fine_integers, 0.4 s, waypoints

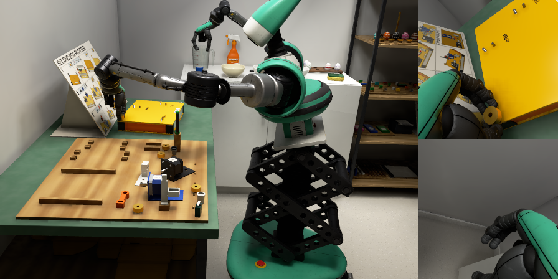R 475 -417 1052, 0 0 -100, 98 -20 0, 40, tips 15 19 125, 23 74 126, 6 74 125, -10 40 66, -22 39 60. L 624 258 910, -1 1 -100, -26 97 1, 21, tips 16 -29 124, 24 -66 125, 6 -65 124, -10 -42 56, -22 -42 51. Base. Camera 63 1509 1378, 17 -91 -38, -98 -20 3
47477,-41720,105190,24286,19922,-72,3974,1488,1939,12465,2340,7389,12552,619,7438,12512,-970,4026,6632,-2161,3937,5996,62388,25836,90987,4094,-31069,-214,2118,1621,-2917,12410,2388,-6603,12547,614,-6468,12423,-989,-4198,5620,-2203,-4174,5068,0,0,0

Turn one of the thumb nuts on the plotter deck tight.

47515,-41802,105220,24283,19919,-58,3984,1521,1971,12460,2338,7405,12554,616,7448,12513,-1054,3981,6631,-2145,3938,6008,62343,25822,91225,16503,-26740,-123,2162,1610,-2866,12411,2382,-6574,12535,614,-6494,12413,-1001,-4176,5610,-2172,-4175,5061,1,-10,1
